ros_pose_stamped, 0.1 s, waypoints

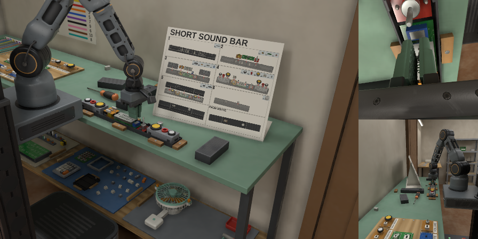R 277 -286 59, -1 0 -100, -100 -1 1, 8. Base. Camera -635 -1152 695, 72 52 -46, 60 -80 4
pose: {position: {x: 0.2775, y: -0.2855, z: 0.0588}, orientation: {x: 0.712, y: -0.702, z: -0.002, w: 0.002}}
gripper: {position: 0.0076}
base: {forward: 0.0000, left: 0.0000, turn_left: 0.000}

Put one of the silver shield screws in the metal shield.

pose: {position: {x: 0.2762, y: -0.2840, z: 0.0548}, orientation: {x: 0.712, y: -0.702, z: -0.002, w: 0.002}}
gripper: {position: 0.0000}
base: {forward: 0.0001, left: 0.0000, turn_left: 0.000}
